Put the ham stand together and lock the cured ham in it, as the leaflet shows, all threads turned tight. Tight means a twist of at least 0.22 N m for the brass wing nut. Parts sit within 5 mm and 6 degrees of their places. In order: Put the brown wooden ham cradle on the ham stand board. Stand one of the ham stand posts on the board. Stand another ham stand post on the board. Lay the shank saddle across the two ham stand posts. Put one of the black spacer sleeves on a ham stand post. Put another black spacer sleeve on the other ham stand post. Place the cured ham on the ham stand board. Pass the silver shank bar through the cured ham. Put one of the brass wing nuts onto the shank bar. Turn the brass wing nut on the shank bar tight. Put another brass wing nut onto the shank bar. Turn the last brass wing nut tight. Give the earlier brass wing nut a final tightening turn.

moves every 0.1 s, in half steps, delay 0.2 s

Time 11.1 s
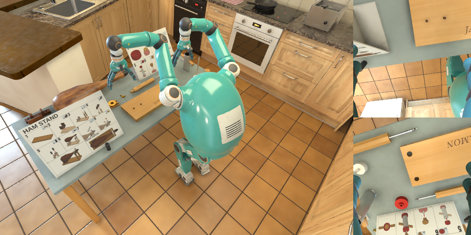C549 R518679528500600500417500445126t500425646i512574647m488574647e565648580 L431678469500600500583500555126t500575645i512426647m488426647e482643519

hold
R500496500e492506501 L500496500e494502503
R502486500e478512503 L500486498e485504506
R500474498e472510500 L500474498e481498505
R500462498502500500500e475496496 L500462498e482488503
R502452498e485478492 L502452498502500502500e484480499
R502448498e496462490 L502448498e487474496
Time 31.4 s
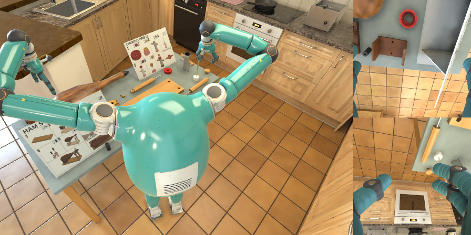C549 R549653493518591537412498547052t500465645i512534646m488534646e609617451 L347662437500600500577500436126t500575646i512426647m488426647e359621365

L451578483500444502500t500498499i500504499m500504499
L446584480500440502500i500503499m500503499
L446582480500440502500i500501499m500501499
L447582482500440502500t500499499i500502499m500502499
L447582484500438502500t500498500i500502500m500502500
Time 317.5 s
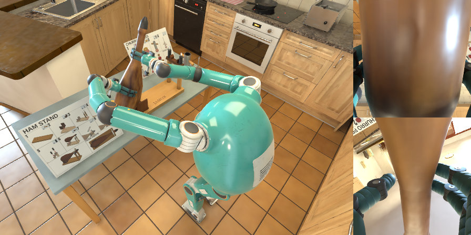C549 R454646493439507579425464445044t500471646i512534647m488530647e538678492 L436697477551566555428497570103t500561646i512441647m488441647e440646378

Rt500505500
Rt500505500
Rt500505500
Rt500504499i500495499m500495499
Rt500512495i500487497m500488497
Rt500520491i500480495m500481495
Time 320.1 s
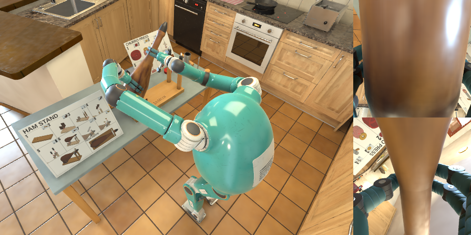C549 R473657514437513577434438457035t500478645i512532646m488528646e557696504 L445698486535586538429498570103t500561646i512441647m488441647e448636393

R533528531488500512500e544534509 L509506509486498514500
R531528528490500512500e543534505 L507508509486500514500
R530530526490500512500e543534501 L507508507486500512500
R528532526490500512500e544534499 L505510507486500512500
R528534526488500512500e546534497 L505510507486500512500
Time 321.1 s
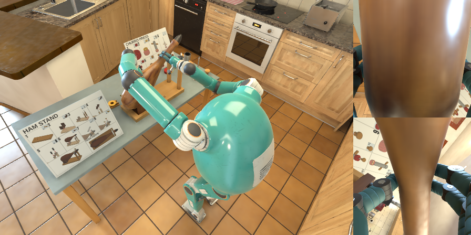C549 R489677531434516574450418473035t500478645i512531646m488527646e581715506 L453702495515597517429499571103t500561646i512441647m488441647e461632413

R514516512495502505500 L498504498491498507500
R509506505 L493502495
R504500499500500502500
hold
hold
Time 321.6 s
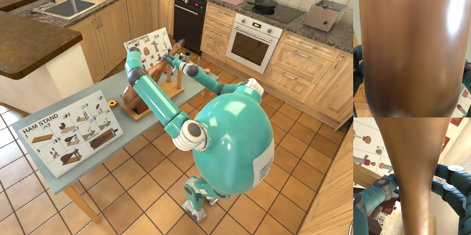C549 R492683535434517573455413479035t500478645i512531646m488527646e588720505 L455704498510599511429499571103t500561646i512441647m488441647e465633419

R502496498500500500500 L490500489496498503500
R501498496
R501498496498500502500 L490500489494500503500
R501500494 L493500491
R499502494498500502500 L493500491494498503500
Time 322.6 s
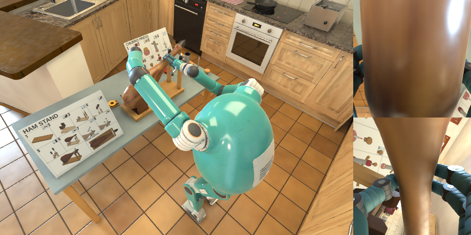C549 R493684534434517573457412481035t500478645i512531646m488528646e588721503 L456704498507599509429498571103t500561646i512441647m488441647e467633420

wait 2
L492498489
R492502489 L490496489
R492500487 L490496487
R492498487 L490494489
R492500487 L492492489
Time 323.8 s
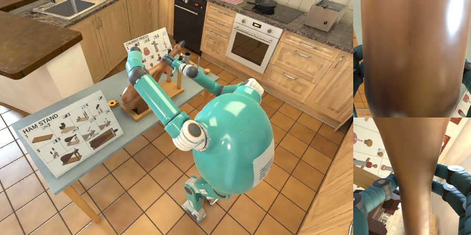C549 R492684533434517573457412481035t500478645i512531646m488528646e587721503 L455704496506599508429499571103t500561646i512441647m488441647e466633419

hold
R497498494 L499492496
R499498496 L502492498
R504498499 L502490500
R506498501 L504490501
R506496501 L505490503
R506494501 L506490501
R506492499 L506488501
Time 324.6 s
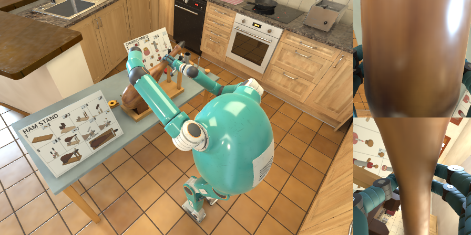C549 R492684534433518572456412481035t500477645i512531646m488527646e588721503 L455704497506600507429499571103t500561646i512441647m488441647e467633420

R506492499i500484496
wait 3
R508492501 L507488503
hold
R508490501 L509488503
R508490501
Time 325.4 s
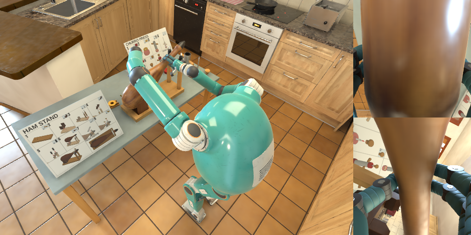C549 R493684534433518572456412481035t500477645i512530646m488527646e589721503 L455704497506600507429499571103t500561646i512441647m488441647e467633420

R508492501
R508492501 L506490501
L506488501
L506488501
hold
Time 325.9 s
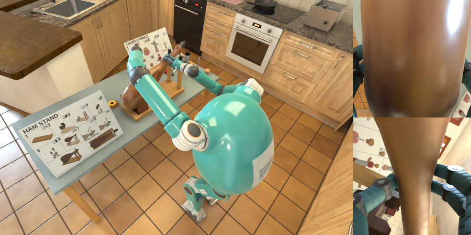C549 R493684534433518572456412481035t500477645i512530646m488527646e589721504 L456704498506600507429499571103t500561646i512441647m488441647e467633420

hold
R504492497 L504490499
L502492498
R504496497
R504498497500500502500 L504494497498500500500
R506502499499500504500 L504496499
R506504501 L504496501496498501500
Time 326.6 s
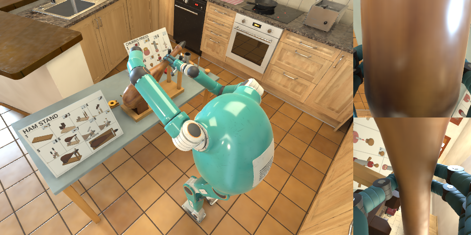C549 R494685534433517573457412481035t500477645i512531646m488527646e589722503 L456704498506600508429499571103t500561646i512441647m488441647e467633420

R507506503496500503500 L506498501494498503500
R507506503496500503500 L506498501
R509506503497498505500 L506498501496500501500
R506504501 L504498501496500501500
R504504501498500502500 L504498499496498501500
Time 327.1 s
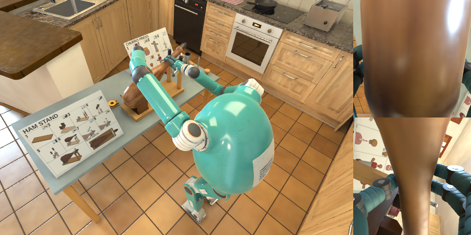C549 R495687536433518572459410484035t500477645i512530646m488527646e592723502 L457705499503600505429499571103t500561646i512441647m488441647e469634422

R504502499498500502500 L504498499496498501500
R504502499498500502500 L504498499496500501500
R504500499498500502500 L504498499
R504498497
R502498498 L502498498496498499500
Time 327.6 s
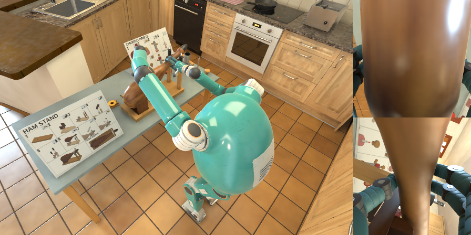C549 R496689537433518572461409486035t500477645i512530646m488527646e594725501 L458705499501600503429499571103t500561646i512441647m488441647e471635425

R502500500
L502498498498500498500
hold
hold
hold
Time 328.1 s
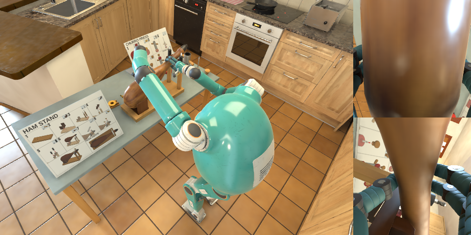C549 R496690537432518572461409486035t500478645i512531646m488527646e595725501 L458705499501600503429499571103t500561646i512441647m488441647e471635425

hold
R500500502
R500502502
R500502502
R500502502
hold
hold
L500488500500500500500
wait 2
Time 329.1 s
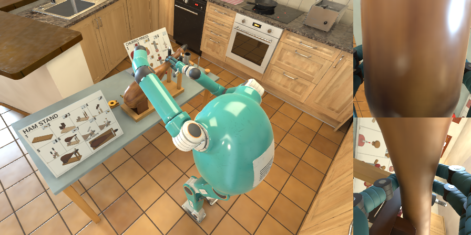C549 R496690537432518572461409486034t500479645i512532646m488529646e595725501 L458705499501600503429499571103t500561646i512441647m488441647e472635425

Ri500481496m500483496
L500488500500500500500
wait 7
Rt500522490i500482496 Lt500475502i500520501m500519501
Rt500511496i500491499m500492499 L502500500t500488502i500510501m500509501
Rt500499500i500500501m500500501 Lt500501500i500499500m500499500
Rt500498500i500501500m500501500 Lt500502500i500498500m500498500
Rt500497500i500503500m500503500 Lt500503500i500497500m500498500
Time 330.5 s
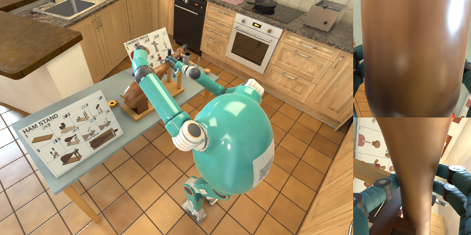C549 R496690537432518572461409486035t500478645i512532646m488529646e595725501 L458705499500600503429498571104t500562646i512441647m488441647e471635425

Rt500497500i500504499m500504499 Lt500503500i500497500m500497500
Rt500487501i500509500m500509500 L500502498t500508499i500492500m500492500
Rt500484500i500510500m500510500 Lt500509500i500489500m500491500
Ri500506500m500506500 Lm500491500
Ri500500499m500502500 Lt500504500
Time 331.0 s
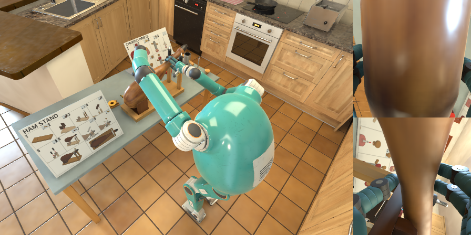C549 R496690538433518572461409486046t500473645i512537646m488534646e595725501 L458705499500600503429498571114t500567646i512435647m488435647e472635425

Rt500497500i500497500 Lt500502500m500498500
hold
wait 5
R498500500
hold
hold
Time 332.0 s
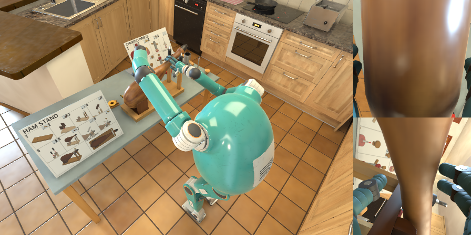C549 R496690537432518572461409486064t500459645i512540647m488540646e595725501 L458705499500600503429498571126t500575646i512426647m488427647e471635425

R503498495 L500496500t500499500i500501500
R519492477 L500474500498500498500t500490500i500509500m500509500
R533488452506496497500 L500446498t500488500i500512500m500511500
R533484424524484488500 L499414496t500489499i500511499m500510499
R524482405543474477500 L496392490500502498500t500492499i500510499m500509499
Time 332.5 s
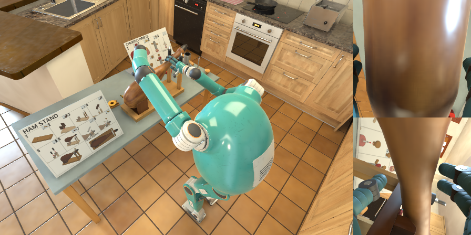C549 R499689534432518571461409485064t500459645i512540647m488540646e597726500 L458701499501600502429500570121t500570646i512432647m488432648e472633425

R512490409554468469500 L488396463500512498500t500493500i500511500m500510500
R502502425560468466500e555460538 L479414430500522500500t500494500i500512500m500511500
R497508442561470466500 L472430409500528500500t500494500i500512500m500511500
R495512458561472466500 L468446398498532500500t500493500i500512500m500511500e462440399
R495512470563474466500 L467468390498532500500t500493500i500512500m500511500
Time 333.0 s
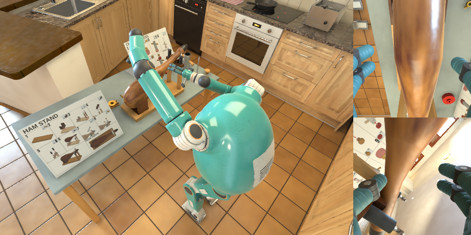C549 R503687511418506557452438438064t500459645i512540647m488540646e611719508 L455676488502600502438499578091t500557646i512449647m488448647e468618411

R497506478564474468500 L468486388498532500500t500492500i500512500m500511500
R495498481565472474500 L466496386498532498500t500491500i500512500m500511500
R497492480567472477500 L466498384500532498500t500491500i500512500m500512500
R499486478568472479500 L466498384500532500500t500491500i500511500m500512500e460516385
R500480474568472481500 L466498384498532500500t500489500i500505500m500511500
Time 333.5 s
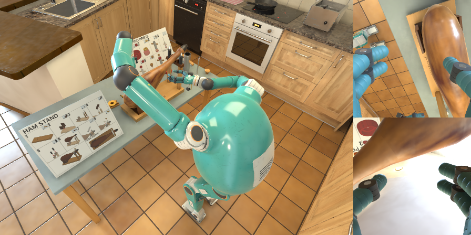C549 R502688503407500537463502407064t500459645i512540647m488540646e622701518 L446670457502600500464500593063t500545646i512467647m488464647e457611380

R500476472567470485500 L464500384498532500500t500488500i500504500m500506500
R503472469567468487500 L466498388498532500500t500488500m500504500e480536398
R507474467567466489500 L471498403498528500500t500498499i500503499m500503499
R509472464567466491500 L476500425498520500500t500492498i500509498m500509498
R511476468567466491500 L488500459498510500500t500498500i500501500m500502500
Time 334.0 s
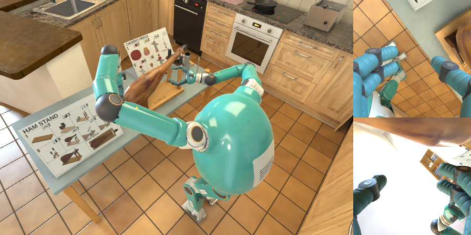C549 R502682494400498509492564423064t500459645i512540647m488540646e629679522 L437669426501600500494500600037t500529646i512475647m488475647e451620351

R512478474568466493500 Lt500490498i500505499m500506498
R513480490570468493500 Lt500499501i500496501m500496501
R511480506570470493500
R512480522569472491500 L500500500500500498500
R515482534569474489500
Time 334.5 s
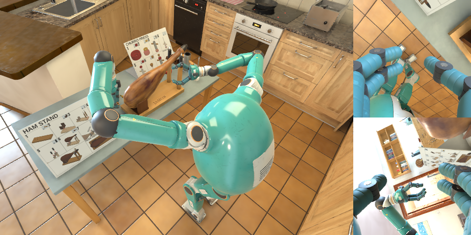C549 R505676488403509479513597480064t500459645i512540647m488540646e634658521 L434669418501600499501501600027t500524645i512479646m488480646e451622346

R521480545569474487500e515436479
R527480555568474483500
R532484564561476478500
R537484567555478473500
R541484568548482468500
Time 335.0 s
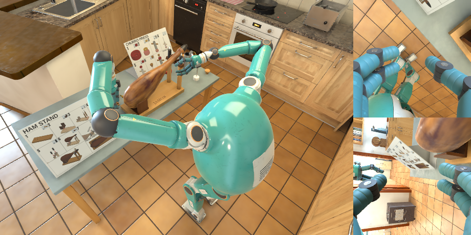C549 R510672497411534470519589542064t500459645i512540647m488540646e637644517 L434669418502600499501501600031t500525645i512476646m488477647e451622347

R543484568541486465500
R546486564534490460500
R548488559527494455500
R549488553520500448500e459472508
R548492545515506443500
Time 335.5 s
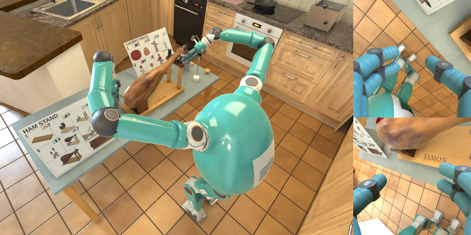C549 R522669517430569479530554578064t500459645i512540647m488540646e636639516 L434669418502600499501501600031t500525645i512476646m488477647e451622347

R542494536510514438500
R537498527508520436500
R527496516507522442500e426468506
R517496505507520454500e437470500
R508498501504514475500
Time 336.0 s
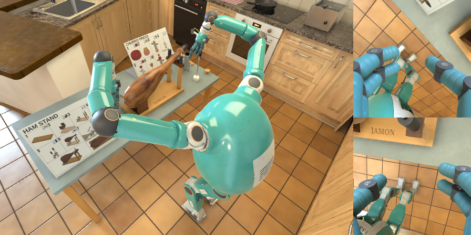C549 R536667531479598497560515579064t500459645i512540647m488540646e617630519 L434669418502600499501501600031t500525645i512476646m488477647e451622347

hold
R500500498500500498500
hold
hold
hold
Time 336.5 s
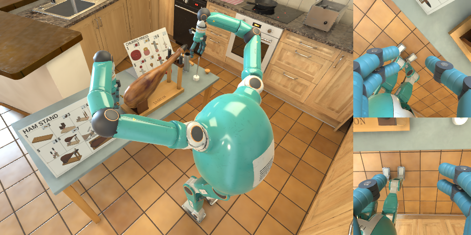C549 R538667531495600500567503574064t500459645i512540647m488540646e613628518 L434669418502600499501501600031t500525645i512476646m488477647e451622347

hold
R500502500
R500504500
hold
hold
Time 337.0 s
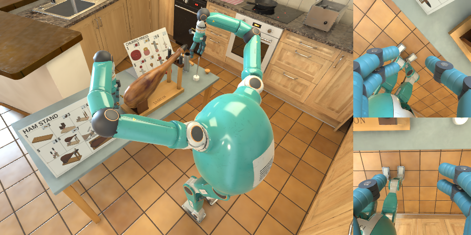C549 R538667531495600500567503574064t500459645i512540647m488540646e613628519 L434669418502600499501501600031t500525645i512476646m488477647e451622347

hold
R500492498e500502502 L502492500500500502500e495504497
R501470496502500502500e497502505 L502472498503500504500e491506495
R504450497505500503500e496496503 L501452494e491500495
R506442497e492490499 L501442494502500502500e492494501
R504444497e489480494 L502444498e497484505
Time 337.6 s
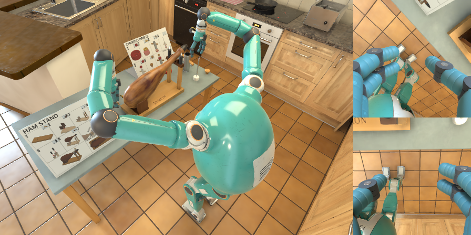C549 R538664531495600501567503574064t500459645i512540647m488540646e612628519 L435666418500600500501500600031t500525645i512476646m488477647e450623346

R500462500e486480488 L500460500e502486510
R495484505498500498500e485486484 L497482505496500499500e504492515
R493506507497500496500e484500490 L493506507495500497500e501508518
R495518507497500496500e488512498 L495516505e494518513
hold
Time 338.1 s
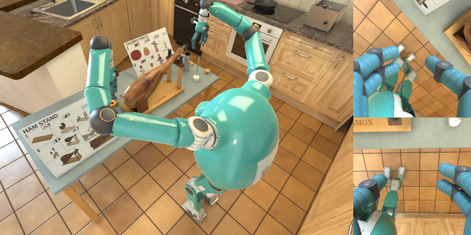C549 R539651530493600502567503574064t500459645i512540647m488540646e610624517 L435653418500600500501500600031t500525645i512476646m488477647e450620348

L500494500
hold
hold
B502498500
B506494500
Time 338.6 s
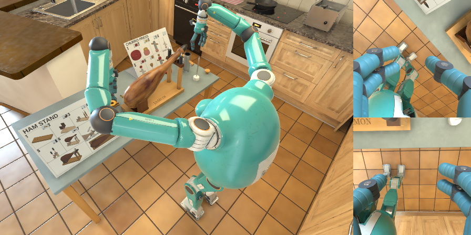C549 R538653531495600500567503574064t500459645i512540647m488540646e608625516 L434655418501600499501501600032t500525645i512476646m488477647e449622349

B510490501
B515485502
B519481502
B523477502
B527473502
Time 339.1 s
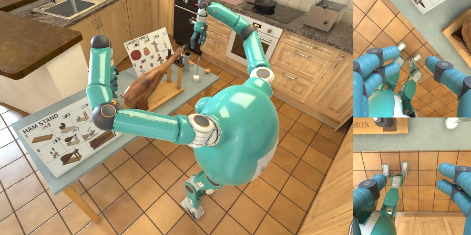C549 R538653538495600501567503574064t500459645i512540647m488540646e608625526 L434655425501600499500501600032t500525645i512476646m488477647e450622358

B530470503
B532468503
R500500500 B534466503
B536464503
B537463503
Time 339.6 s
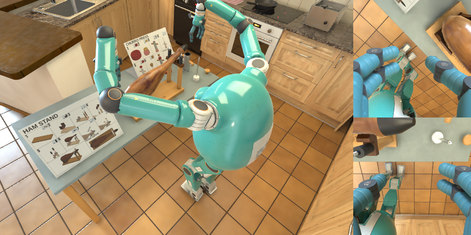C549 R537653560495600501566503575064t500459645i512540647m488540646e607625549 L435655446501600499499501600032t500525645i512476646m488477647e450622380

B537463503
B537464503
B536465504
B535466504
B532468503
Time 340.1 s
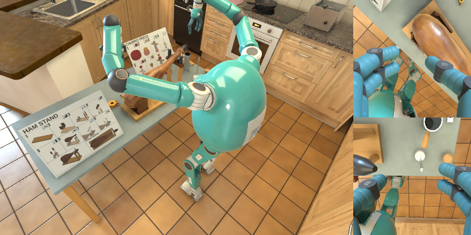C549 R535653586495600500565503576064t500459645i512540647m488540646e606625573 L434655471501600499498501600032t500525645i512476646m488477647e451622402

B530470502
B527473502
B523477502
B519481502
B515485502
